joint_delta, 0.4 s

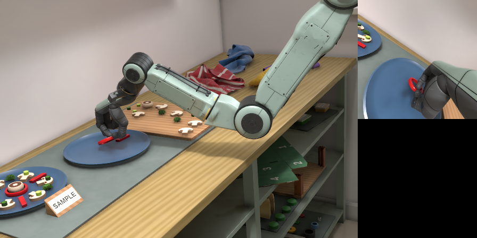R joints -18 29 93 -17 -87 23, 720 170 50, 2 -1 -100, 99 -15 2, 0, tips 22 44 128, 25 66 131, 8 52 85, -13 49 76. Torso joints 603. Base. Camera -275 1278 627, 53 -78 -34, -84 -53 -10

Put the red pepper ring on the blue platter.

R494482467497549521501t501501499i500498499m500500502r500500502 B500500500
